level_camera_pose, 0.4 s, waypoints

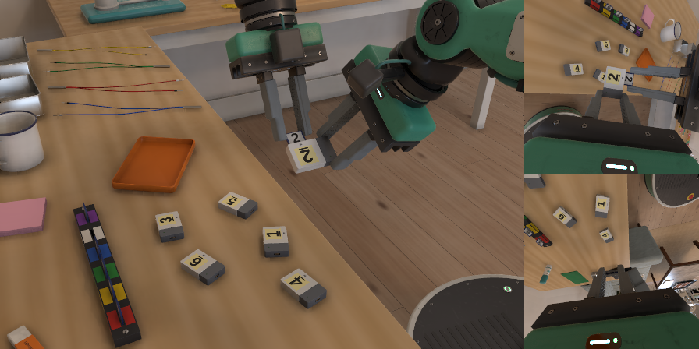R 35 337 606, 20 86 -47, 92 1 40, 23. L 88 350 586, -51 81 30, -33 -51 80, 34. Camera 545, 0 56 83, 100 0 0
R509584402520586453592501540023 L522587397449581530467449580034

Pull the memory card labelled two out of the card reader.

R506581407520586453592501540016 L522587396449581530466449579025
